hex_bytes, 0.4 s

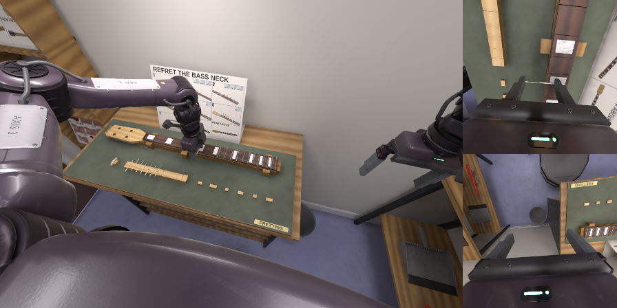R 379 372 199, 0 100 0, -96 0 27, 110. L -142 591 429, 0 100 -1, 25 1 97, 59. Base. Head 16 54. Camera 676, 0 82 58, 100 0 0

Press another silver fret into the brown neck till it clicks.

8017F78028008008000005E39BC81A8008008008C9800800800800800
